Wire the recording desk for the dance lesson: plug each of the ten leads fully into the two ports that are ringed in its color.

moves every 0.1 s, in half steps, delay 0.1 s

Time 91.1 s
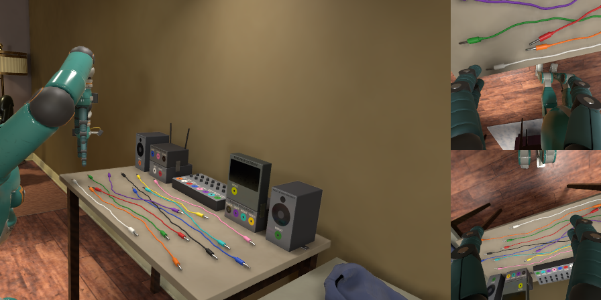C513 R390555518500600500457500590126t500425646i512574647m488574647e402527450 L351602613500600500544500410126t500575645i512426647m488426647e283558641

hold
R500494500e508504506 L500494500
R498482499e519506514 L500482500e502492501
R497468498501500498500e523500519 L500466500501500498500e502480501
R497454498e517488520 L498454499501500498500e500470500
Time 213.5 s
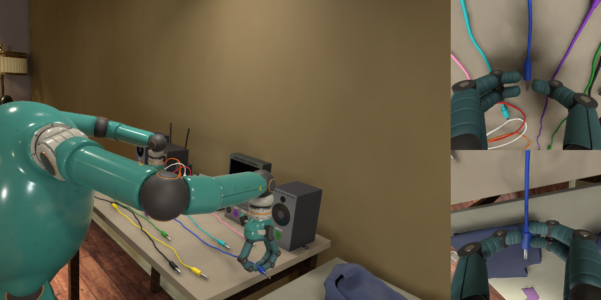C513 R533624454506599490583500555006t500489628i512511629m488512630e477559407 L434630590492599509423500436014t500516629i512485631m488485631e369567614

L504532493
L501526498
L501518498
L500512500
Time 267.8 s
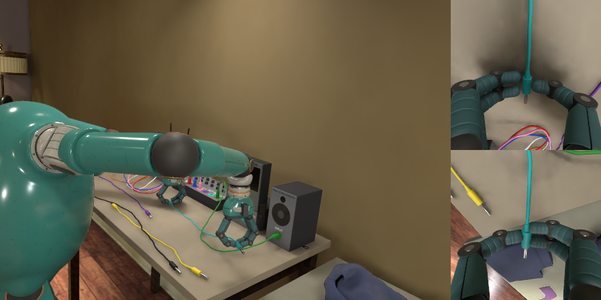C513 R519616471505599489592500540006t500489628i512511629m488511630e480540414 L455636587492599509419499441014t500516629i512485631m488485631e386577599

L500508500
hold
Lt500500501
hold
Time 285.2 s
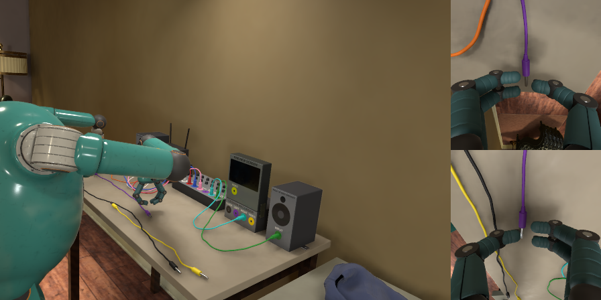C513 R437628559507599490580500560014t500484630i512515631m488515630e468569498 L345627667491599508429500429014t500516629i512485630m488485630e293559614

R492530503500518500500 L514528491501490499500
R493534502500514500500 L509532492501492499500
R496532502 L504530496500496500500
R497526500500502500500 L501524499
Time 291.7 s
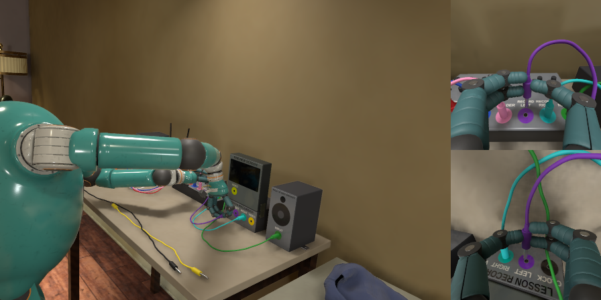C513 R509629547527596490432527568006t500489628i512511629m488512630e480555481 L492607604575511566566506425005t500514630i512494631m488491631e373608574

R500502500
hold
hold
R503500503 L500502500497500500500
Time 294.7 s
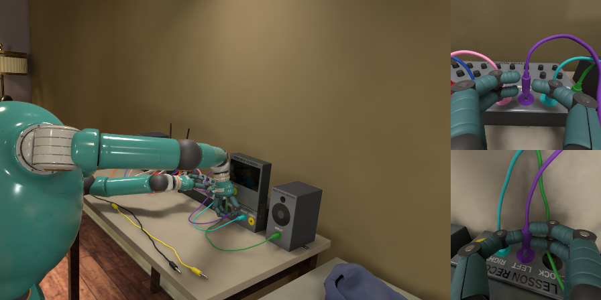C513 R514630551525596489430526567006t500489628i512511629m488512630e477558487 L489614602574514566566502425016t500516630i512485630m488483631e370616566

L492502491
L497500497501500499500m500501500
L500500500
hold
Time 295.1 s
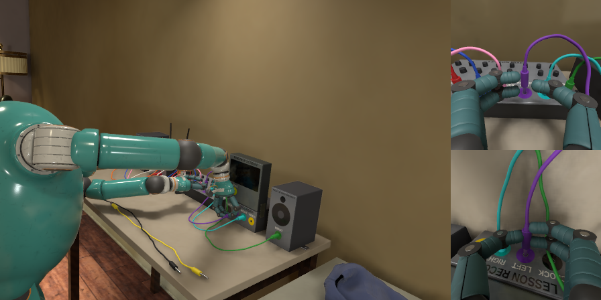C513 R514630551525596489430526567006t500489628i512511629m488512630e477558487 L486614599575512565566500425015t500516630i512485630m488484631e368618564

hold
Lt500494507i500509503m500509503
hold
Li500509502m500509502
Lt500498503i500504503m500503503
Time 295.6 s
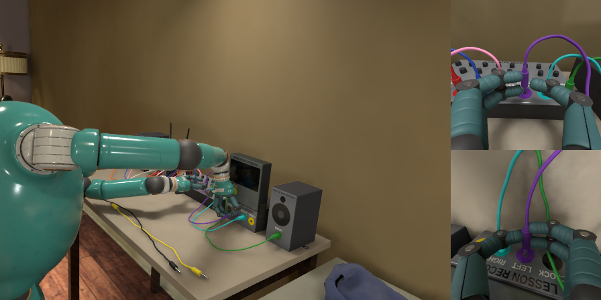C513 R514630551525596489430526567006t500489628i512511629m488512630e477558487 L486614599575511566566500425006t500513635i512490633m488490633e368618564

Lt500500502i500500504m500499504
Li500498505m500498505
Lt500501502i500497505m500497505
Li500496505m500496505
Li500495505m500495505
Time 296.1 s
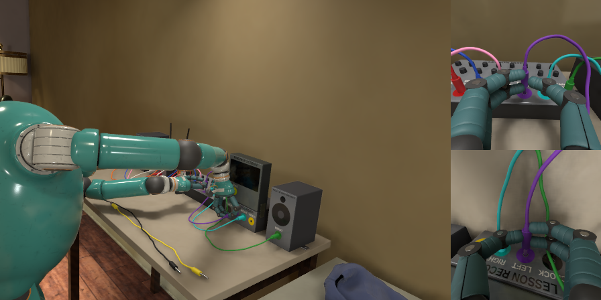C513 R514630551525596489430526567006t500489628i512511629m488512630e477558487 L486614599575511566566500425003t500511638i512491638m488491639e368618564

Lt500501501i500495505m500495505
Lt500502502i500495504m500494504
Lt500504503i500495503m500496503
Lt500505504i500497502
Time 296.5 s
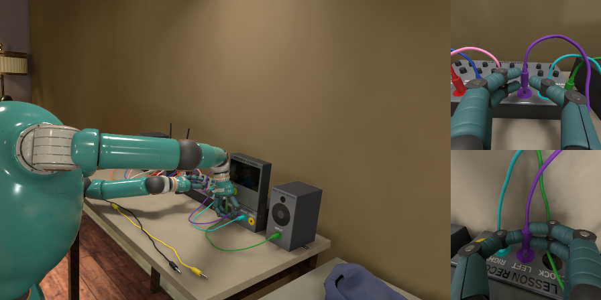C513 R514630551525596489430526567006t500489628i512511629m488512630e477558487 L486614599575511566566500425012t500513641i512485645m488484645e368618564

L503502503t500505504
L506502505
L510500509
L512500511
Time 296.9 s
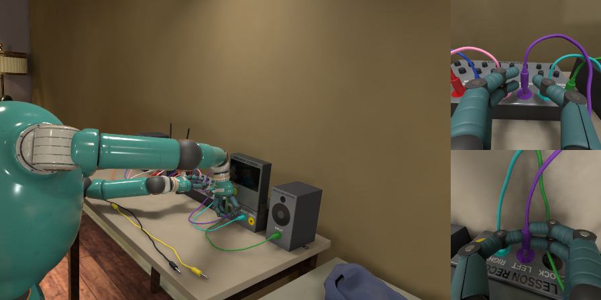C513 R514630551525596489430526567006t500489628i512511629m488512630e477558487 L487614599575511565566500425020t500519645i512482646m488482646e368617564

L510502509
L507502507
L504502504
hold
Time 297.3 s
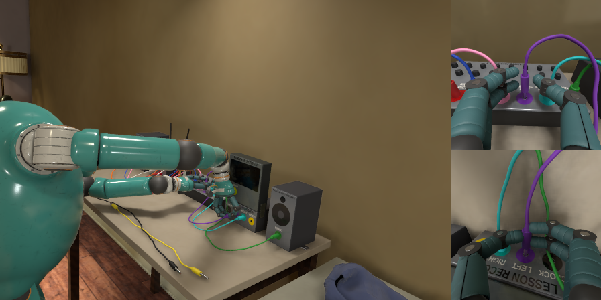C513 R514630551525596489430526567006t500489628i512511629m488512630e477558487 L489614601575511566566500425020t500519646i512482646m488482647e370616565

hold
hold
Lt500480494i500518493m500518493
Lt500476491i500520492m500520492
Lt500478491i500519491m500519491
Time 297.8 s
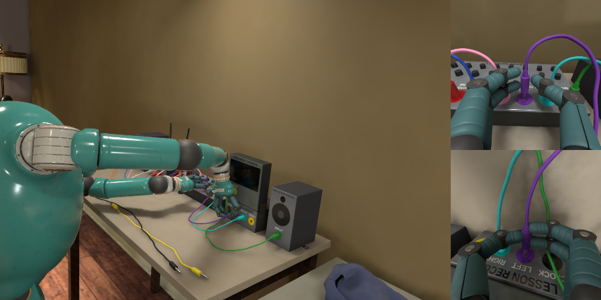C513 R514630551525596489430526567006t500489628i512511629m488512630e477558487 L489615601575511566566500425008t500513644i512488644m488487645e370616565

Lt500475487i500519490m500519491
Lt500475486
hold
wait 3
R503500503 L501500501497500503500
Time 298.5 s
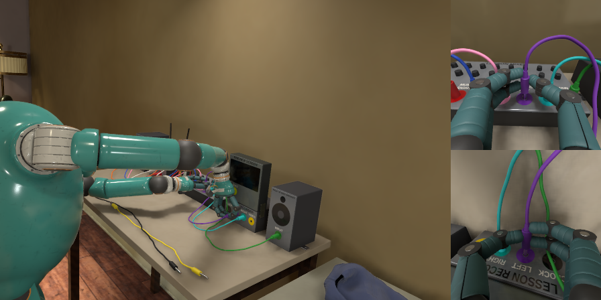C513 R514630551525596489430526567006t500489628i512511629m488512630e477558487 L489615601575511565566500425006t500511644i512490644m488487645e370616565

R504500504 L503502503498500506500
R508500507 L503508503498500506500
R511500509 L503516503498500506500
R514500512 L503522503
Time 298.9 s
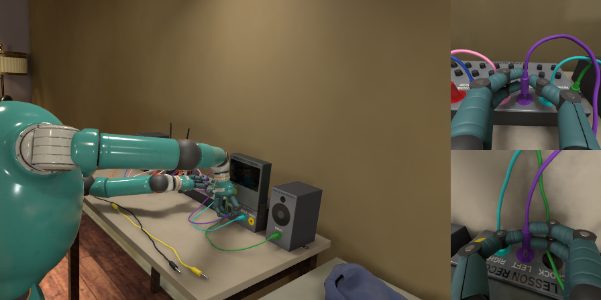C513 R514630551525596489430526567006t500489628i512511629m488512630e476558488 L489615601574514565566501425006t500511644i512490644m488487645e371615565

R515500513 L502524501
R516500512 L500526503
R518500513 L500532503
R521500516 L502536504
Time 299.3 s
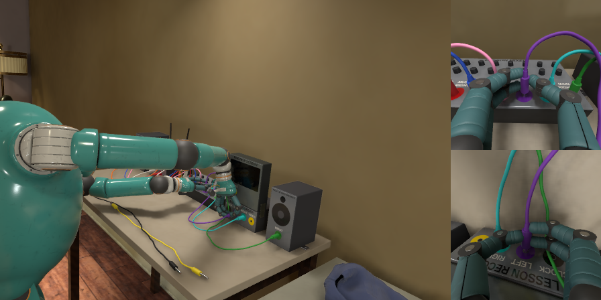C513 R516630552525596489430526567006t500489628i512512629m488512630e474559491 L490617601574515565566502425006t500511644i512490644m488487645e371615564

R521502516 L502540504
R519500514 L500536503e498510485
R518500513 L500530503e499510480
L500530503e499508486
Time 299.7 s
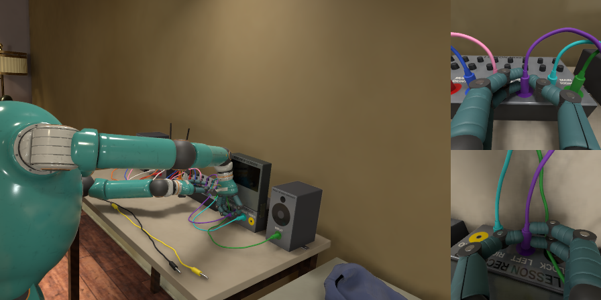C513 R517630554525596489430526567006t500489628i512511629m488512630e473560494 L489619601575514565566502424006t500511644i512489644m488487645e371616563

L500528503e500506494
R509502505 L500518503e499504499
R506502502 L500506503e499502501
R504500501 L500504503e499502501
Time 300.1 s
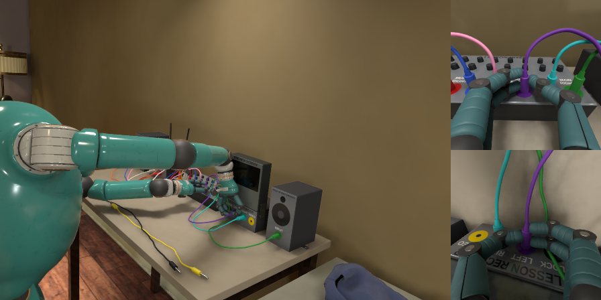C513 R518630554525596489430526567006t500489628i512511629m488512630e473560494 L490619601575514565566502424006t500511644i512489644m488487645e371616562

hold
hold
hold
R503500503t500514491i500488494m500487493 Lt500501497i500482502m500483501
R501500501t500507496i500494497m500493496 Lt500511498i500484501m500487500
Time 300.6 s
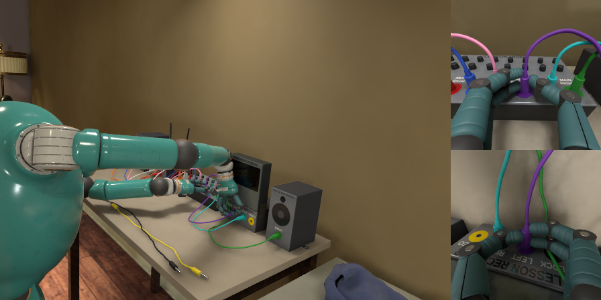C513 R517630554525596489430526567006t500489628i512511629m488512630e474559493 L490619601574516565566502425006t500511644i512489644m488487645e371617562

R500494503t500498501i500501501m500500499 L496504499t500502495i500493499m500496498
R499488502t500495501i500503501m500503500 L488500492
R493476502t500495501i500504501m500503500 L476494482500502503500t500496496i500505497m500504497
R487462499500502500500t500496501 L467486471499504507500t500498497i500503497m500502497
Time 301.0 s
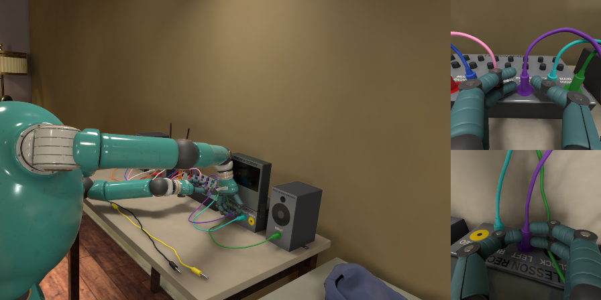C513 R517629554525596489430526567009t500487629i512512630m488513630e474558492 L489619601574516565566502425020t500516641i512478644m488478644e370617561

R478454489501508501500t500499501m500502501 L457476462499508513500t500528501i500480497m500480497
R471448482503512500500i500500501m500500501 L449466458500512518500t500523498i500487489m500487489e463518515
R466446470503516500500t500501500i500499500 L444458458500518524500t500514491i500491489m500492489e465510531
R464452463503520500500m500499500 L442456463500522530500i500502491m500502491e471502539
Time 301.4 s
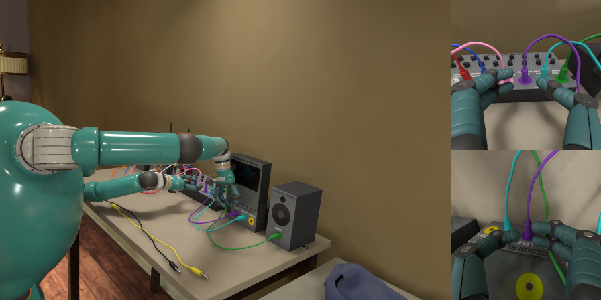C513 R513618552525596490434525570015t500484630i512516631m488516631e477552487 L480614593576522561561507421042t500530640i512471640m488471639e363622562

R466464457503524500500 L435464477501522533500t500496493i500507497m500507497e470498546
R470480455504528501500 L427476492501522533500i500512499m500512499e465494552
R474490453504530501500 L418488511501524533500t500499499i500512500m500512500e453492560
R479498452504530501500 L412496524502524531500t500496500i500505500m500505500e446488564
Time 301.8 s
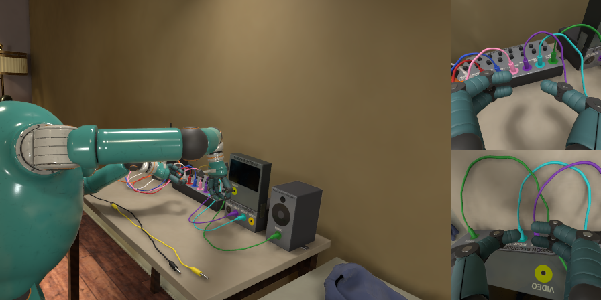C513 R506610543524596488447523582014t500484630i512515631m488515631e481547476 L466606587578539549544520413036t500529630i512476631m488476631e356622571

R480502453504530501500 L411502531502522531500t500490500i500505500m500505500e443484564
R481502452504530501500 L411502531501522533500t500495499i500503499m500503499e444478563
R481500452506530500500 L410500533501522533500t500490496i500509496m500509496e444474560
R480502450506530500500 L410502533501522533500t500496500i500502500m500501500e443472556
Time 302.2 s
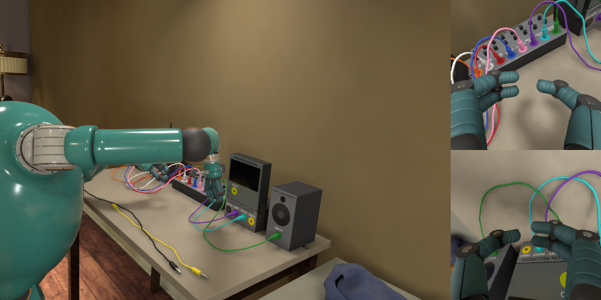C513 R502610535521597487464520591014t500484630i512515631m488515631e484545466 L449606592576553538526528408023t500523630i512483631m488483631e343619585

R479502452504530501500 L411502531501520533500i500500501e444468552
R480500453504532501500 L413498532502520531500t500498502e445464547
R481502452506532500500 L413500532502522531500t500496498i500503499m500503499e443464543
R480502450506530500500 L411504531499522531500t500498500i500499500m500500501
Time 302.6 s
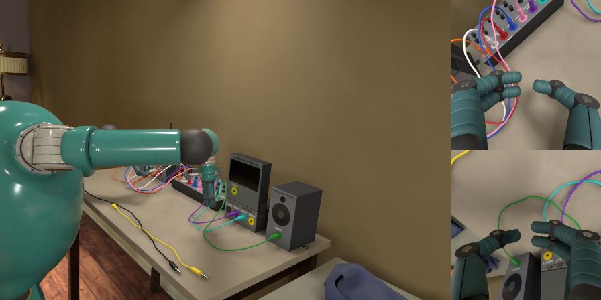C513 R497610523518597487489516598014t500484630i512515631m488515631e485544456 L427606599566571526501534406015t500518629i512486630m488486630e331612596

R479500452504530498500 L413502530501522533500e436448545
R479500452503530500500 L413500530501522533500m500498501e429430550
R480500450504530501500 L413500530501522533500e421416547
R481500452506530500500 L413504530501522533500e419410541
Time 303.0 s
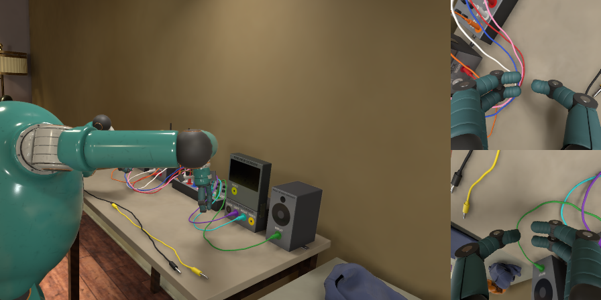C513 R492610512516598486511512599014t500484630i512515631m488515631e485543445 L408607605551584517478532408013t500516629i512486630m488486631e317601605

R481500452506532500500 L413502530501522533500e424412529
R480504450504532501500 L411502528499522531500e434428514
R480498453506530500500 L414500528499522531500e435420510
R479500452506530500500 L412504527499522531500e442426502
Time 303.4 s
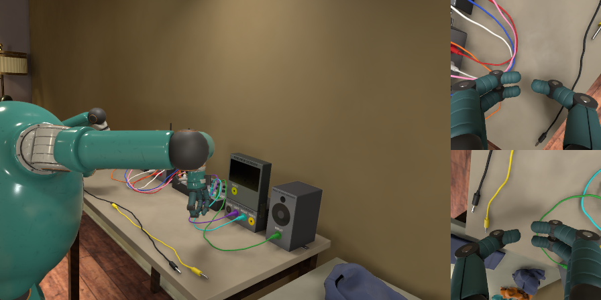C513 R488610503513598487531508595014t500484630i512515631m488515631e483541434 L391607611535593512459527413014t500516629i512485630m488485631e300583611

R480502450506530500500 L413504530500522530500
R480504450504530501500 L414512528500520530500
R478514449504528501500 L414526528500518527500
R478528449506526500500 L415536527500516524500
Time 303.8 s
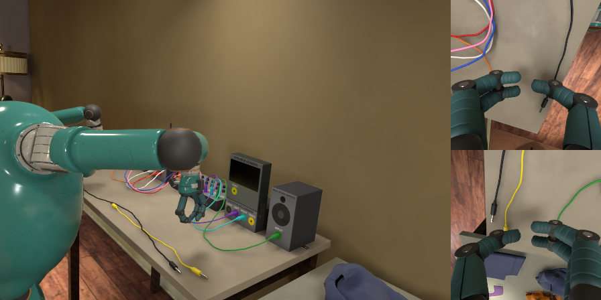C513 R483610491510599489554504584014t500484630i512515631m488515631e480539423 L369609618514599508439515422014t500516629i512485630m488485631e288570610

R477542445504524498500 L414548525500516521500
R477552445503522500500 L418554526501514517500
R478554449503520500500 L425554525501512517500
R483548456503516500500 L436546521501510514500
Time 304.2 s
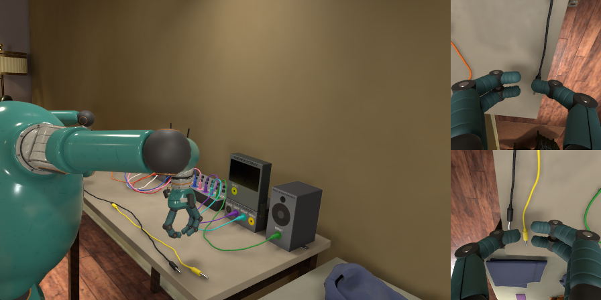C513 R478619479509599490569501573014t500484630i512515631m488515631e475539413 L350619624500600508429505430014t500516629i512485630m488485631e277565605

R488536468501512501500 L456532514502506510500
R492522482502508501500 L472520507500504506500
R497510492 L488510505
hold
